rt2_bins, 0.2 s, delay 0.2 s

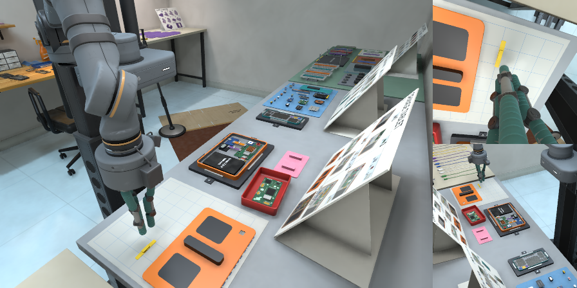R 452 -312 57, -1 1 -100, -52 -85 -1, 12. Base. Camera 800 -539 488, -48 71 -52, 83 55 -2

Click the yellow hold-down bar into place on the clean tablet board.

0 128 127 126 127 128 130 231 128 128 128
